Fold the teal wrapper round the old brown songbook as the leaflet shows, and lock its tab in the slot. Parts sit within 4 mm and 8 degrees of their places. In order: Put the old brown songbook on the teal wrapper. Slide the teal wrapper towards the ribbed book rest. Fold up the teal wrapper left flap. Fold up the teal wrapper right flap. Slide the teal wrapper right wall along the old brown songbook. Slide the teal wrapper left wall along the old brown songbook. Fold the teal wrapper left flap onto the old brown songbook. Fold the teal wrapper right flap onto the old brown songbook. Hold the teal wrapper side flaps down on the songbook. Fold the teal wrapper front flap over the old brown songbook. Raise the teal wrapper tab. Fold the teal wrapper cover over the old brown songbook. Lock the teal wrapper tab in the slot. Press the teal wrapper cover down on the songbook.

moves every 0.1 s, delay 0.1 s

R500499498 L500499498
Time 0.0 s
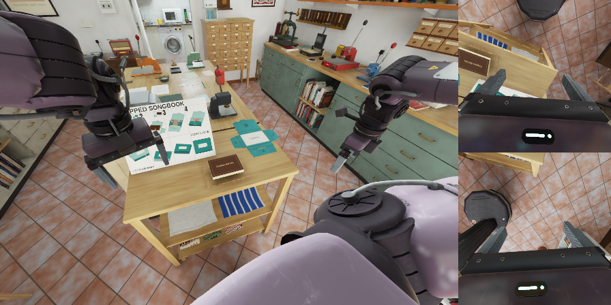C544 R594606347500600500581500559110e602515275 L442580314500600500419500441110e435487233 E464544

R500496498 L500496498
R500489498e500491502 L500490498e501492502
R500481499e500483502 L499482498e501483502
R499477499e500479502 L499477498e501480502
R499477498e500480502 L500477498e501481502
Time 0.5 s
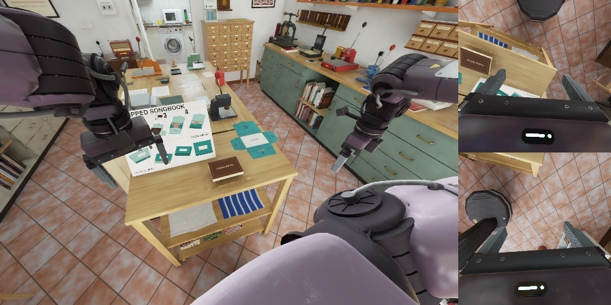C544 R594605347500600500581500559110e602515275 L442579314500600500419500441110e435488232 E464544

R500479498e500481502 L500479499e501481503
R500486499e501484504 L500487499e500483505
hold
hold
hold
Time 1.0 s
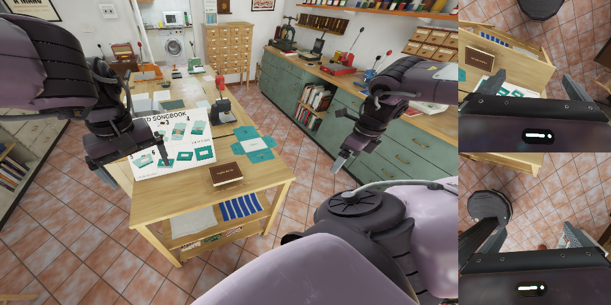C544 R594606347500600500581500559110e602515276 L442580314500600500419500441110e435487233 E464544

hold
hold
hold
R500499498 B501496499
B502491497
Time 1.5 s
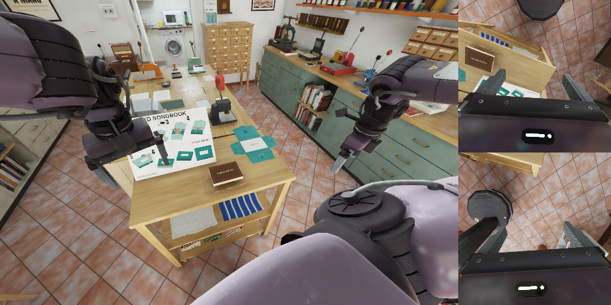C544 R594606347500600500581500559110e602515276 L442580314500600500419500441110e435487233 E464544

L501499500 B503487496
B504482495
B506477493
B507473491
B507469490
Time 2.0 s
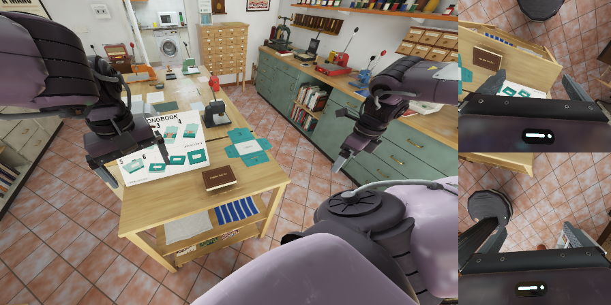C544 R594606347500600500581500559110e601515275 L443580314500600500419500441110e435487232 E464544

B507465490
B509462489
B510459487
B510455486
B510452485
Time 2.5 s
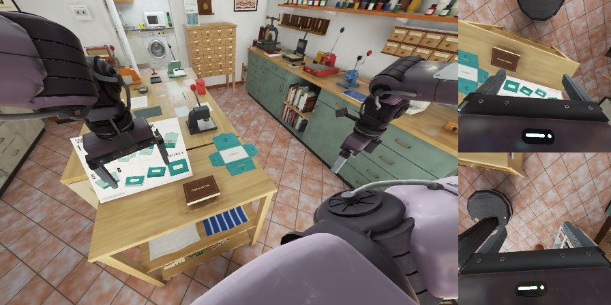C544 R594606347500600500581500559110e600515275 L443580314500600500419500441110e434487231 E464544

B511450484
B512448484
B512446484
B512445483
B512445483
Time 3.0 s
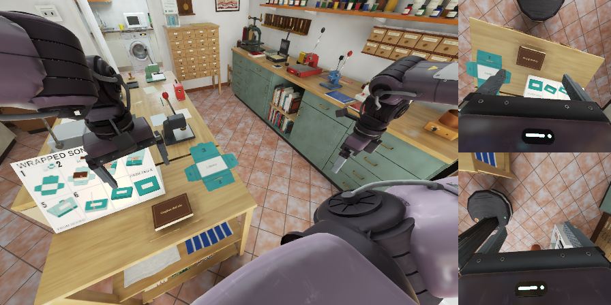C544 R594606347500600500581500559110e600515274 L443580314500600500419500441110e433487230 E464544

B513445483
B513445483
B512445483
B512446484
B512448484
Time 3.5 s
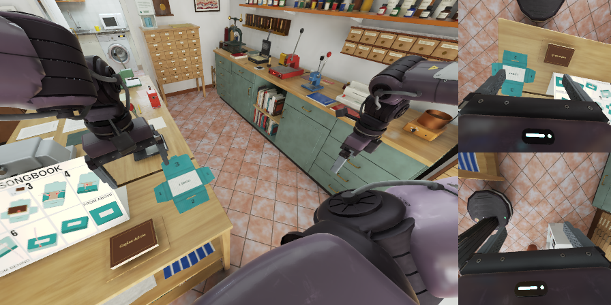C544 R594606347500600500581500559110e600515273 L442580314500600500419500441110e433487230 E464544

B511450484
B511452485
B511454486
B510457487
B509460488
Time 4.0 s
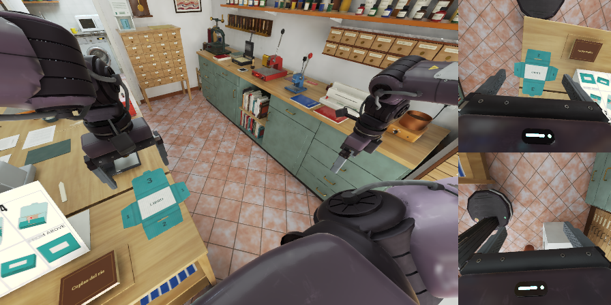C545 R594606347500600500581500559110e600515274 L442580314500600500419500441110e433487230 E464544

B508464489
B507468490
B506472491
B506476492
B505481494
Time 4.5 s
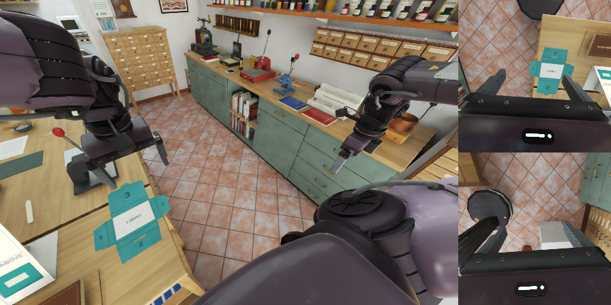C545 R593606347500600500581500559110e600515274 L442579314500600500419500441110e434487231 E464544

B503485496
B502490497
B501495498
hold
hold
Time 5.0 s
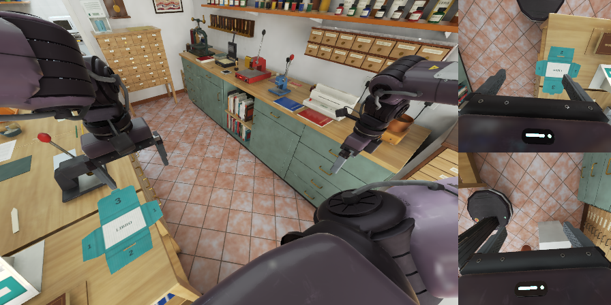C545 R593606347500600500581500559110e601515275 L442580314500600500419500441110e434487232 E464544

hold
hold
hold
hold
hold
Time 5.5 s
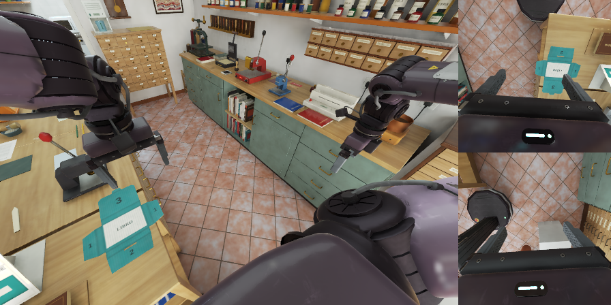C544 R594606347500600500581500559110e602515275 L442580314500600500419500441110e435487233 E464544

hold
hold
E508501
E529504
E561508
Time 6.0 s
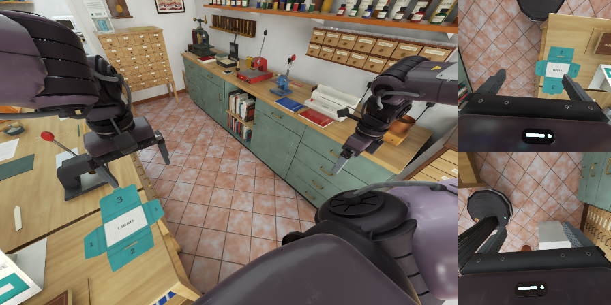C545 R596606345500600500582500558110e603515273 L444579315500600500418500442110e435487234 E465545

E594512
E620515
E633517
E632517
E616515
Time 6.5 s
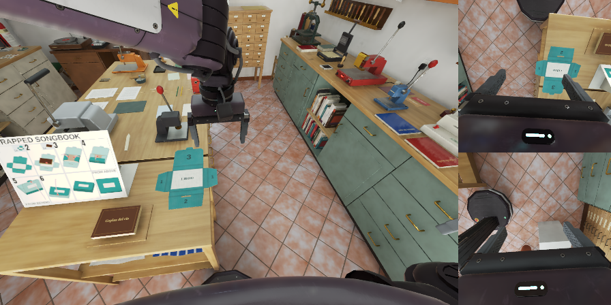C549 R641605275500600500600500505110e608513210 L496578331500600500400500496110e446485267 E498549

E588511
E553506
hold
hold
hold
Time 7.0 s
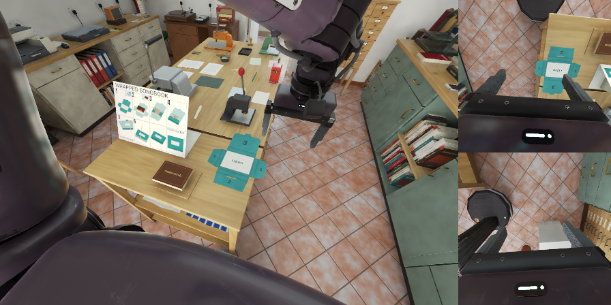C551 R646604218500600500594500467110e591513171 L533577324500600500406500533110e462485284 E520551

hold
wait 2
L499500499500478500500
L499500499500455500500
L498499499500448500500e496510524
L498499500500448500500e496514529
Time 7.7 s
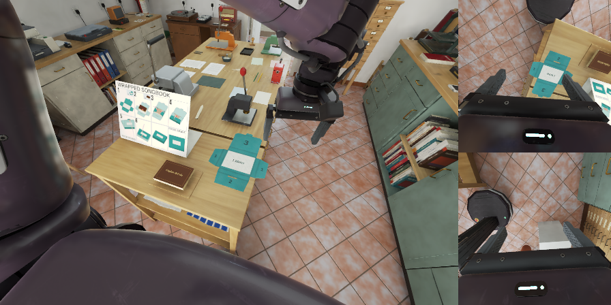C551 R646604217500600500594500466110e591513170 L534578324500600500400500500110e462486288 E520552

L498499500501449500500
L498500499501449500500
L499499498500448500500
L498499499500448500500
L498500500500449500500
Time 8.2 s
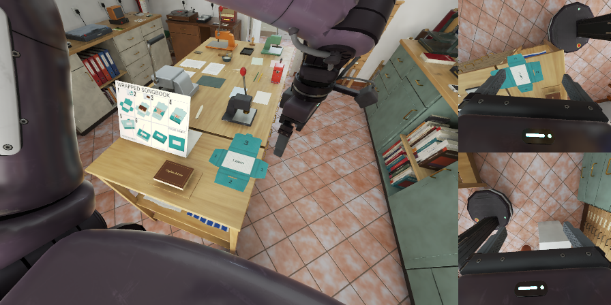C551 R646604217500600500594500466110e591513170 L534578324500600500447500415110e459492299 E520552

L498500499500448500500
L498500499500448500500e504508508
L498499499500449500500
L499499499501448500500e504504503
L499500499501448501500e504501500
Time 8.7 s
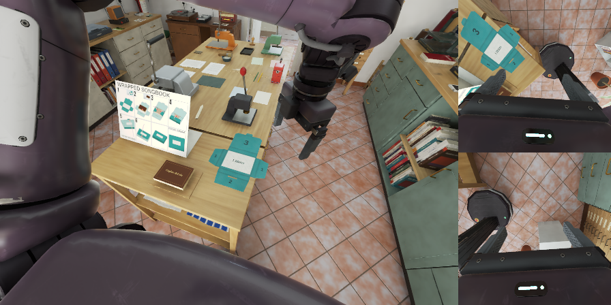C551 R646604217500600500594500466110e591513170 L533577324500600500542500409110e459497305 E520552

L498500499500449500500e504499498
L495501500500451500500
L480511504500463500500
L465522508500476500500e471511518
L457527510500481500500e465511517
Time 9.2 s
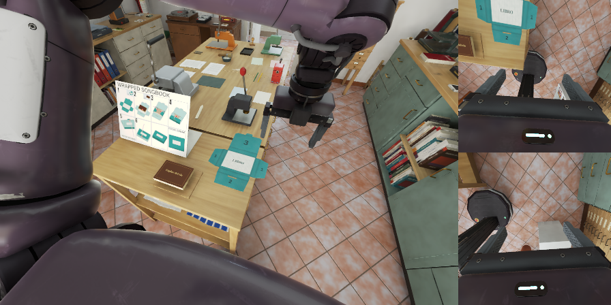C551 R646604217500600500594500466110e590513171 L530580325499600500597501477110e456499309 E520552

L456526509500483500500
L457526508500483500500
L458526508500483500500
L458527509500483500500
L458527510501483500500e468515504
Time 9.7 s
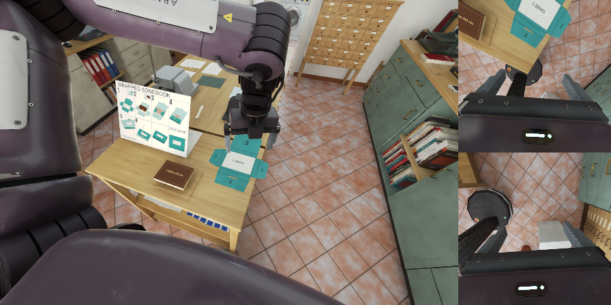C551 R646604217500600500594500466110e591513170 L507595330500600499599500512110e435507316 E520552

L457527510500483500500
L457526509500483500500
L458526509500483501500
L458527509500483501500
L458527509501483500500
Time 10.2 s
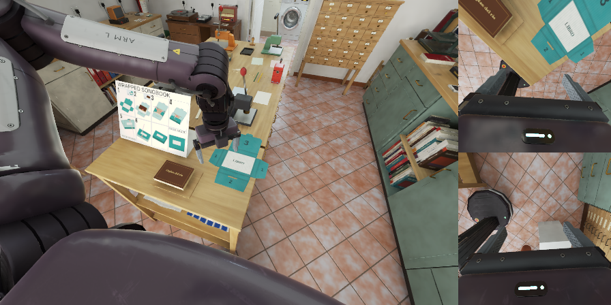C551 R646604217500600500594500466110e592513170 L484610336500600499590500544110e416517317 E520552

L457527509501483500500
L457526510500483500500
L458526510500483500500
L458527509500483500500
L458527509500483500500e474528486
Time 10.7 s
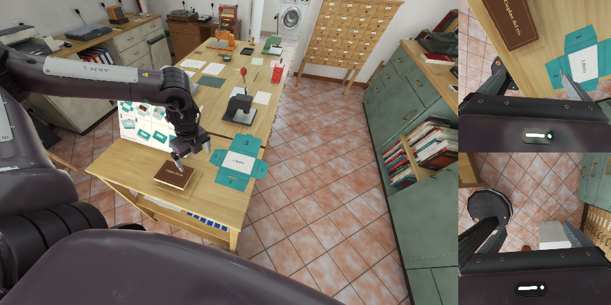C551 R646604217500600500594500466110e592513170 L461626341500600500570500571110e399530312 E520552

L458527509501483500500e475530484
L458526509501483500500e478529483
L458526510500483500500e482525484
L461525509500484501500e487518487
L476515505501490501500e494510493
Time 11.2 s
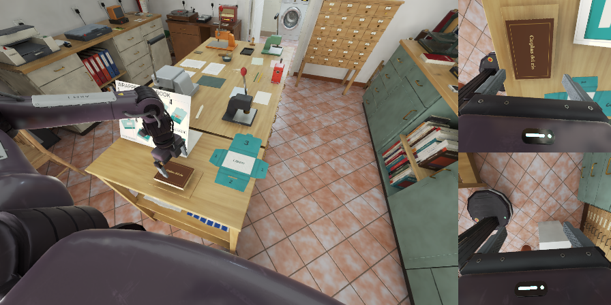C551 R646604217500600500594500466110e592513170 L438641347501600499543500590110e385545303 E520552

hold
L500499499500500500500
hold
hold
hold
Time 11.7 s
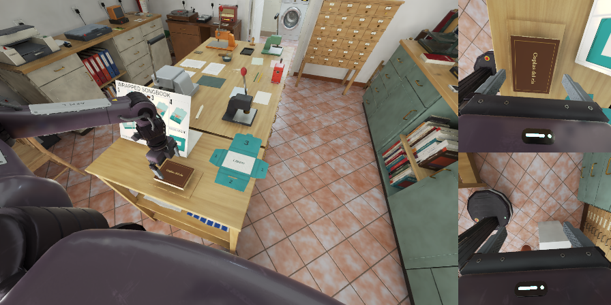C551 R646604217500600500594500466110e592513170 L432645348500600500534500594110e383548301 E520552

hold
L499499499
hold
L499499499
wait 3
R499501500
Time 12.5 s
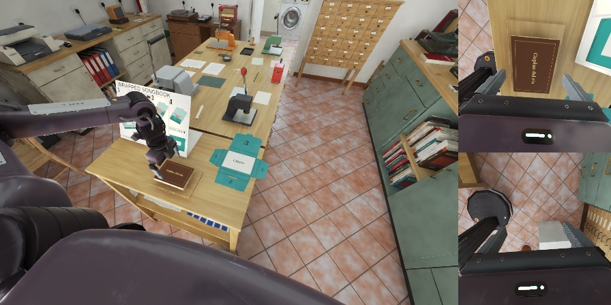C551 R646604217500600500594500466110e592513170 L432645348500600500535500594110e383548300 E520552

R499503501501500501500
R499505504501499502500
R499508507502498502500
R498512509503498503500e510512500
R497514511503498504500e513515501
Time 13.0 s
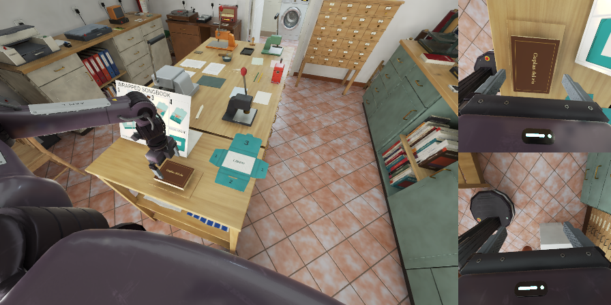C551 R646607220497600502595504468110e594514171 L432645348500600500535500594110e383548300 E520552

R496517514503497505500e515516503
R495520518504497505500e517518505
R493522521505496506500e518520506
R492524524505495506500e519522508
R490525527505495506500e520524511
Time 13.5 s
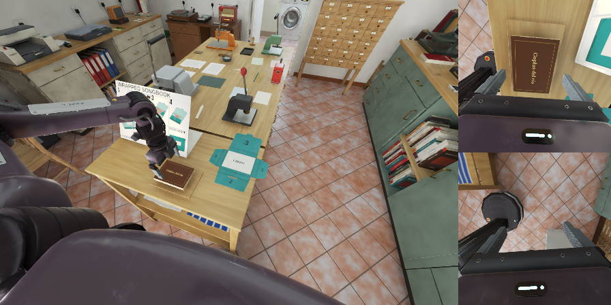C551 R643619230486599509595516475110e603524173 L432645348500600500535500594110e383548300 E520552

R487526530505495507500e521526514
R485527533505493508500e522527518
R483528536505492508500e522530521
R480528539505492507500e520531523
R477527542505491507500e519530528
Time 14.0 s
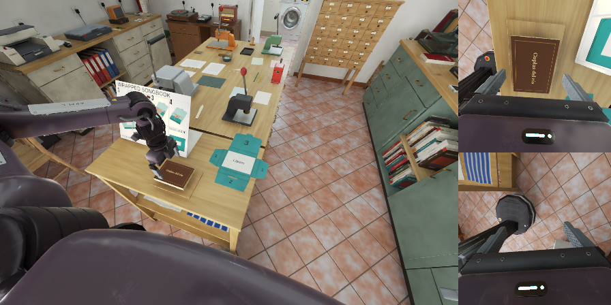C551 R635634249470594515594532490110e614539181 L432645348500600500535500594110e383548300 E520552

R473525543505490507500e517530532
R470524545505489507500
R468522546504488506500 L499500499
R465521546504488506500
R463518547504487505500e507524545
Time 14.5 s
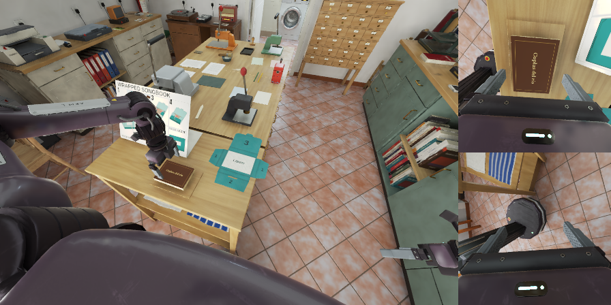C551 R619648274454588514589545512110e623555199 L432645348500600500535500594110e383548300 E520552

R460516546504486504500e504521548
R459513546504486503500e500517550
R457512543503485502500e496514552
R457508543504484501500e493512555
R456506541503484500500e488509554
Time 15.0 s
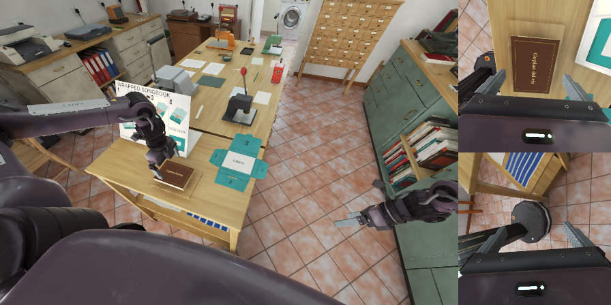C551 R597656299445583505578549539110e624565226 L432645347500600500535500594110e383548300 E520552

R456504538503485499500e485504553
R458502536504485498500e482501550
R460500533504485497500e478501547
R463500530504485495500e476497546
R467500528504485493500e473493545
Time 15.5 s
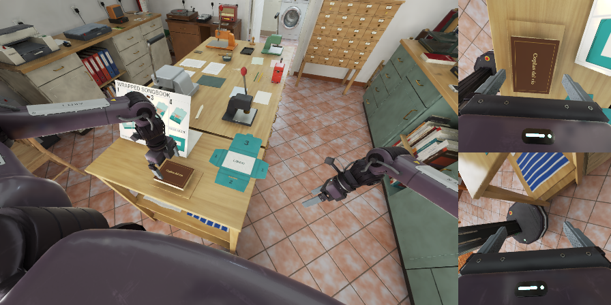C552 R573659320448585494564544564110e615568253 L432645347500600500535500594110e383548299 E520552

R474499527503487492500e470491541
R480498525503489491500e470489539
R484497524504489490500e470487535
R488495524504490489500e469487530
R490493523504491489500e468487527
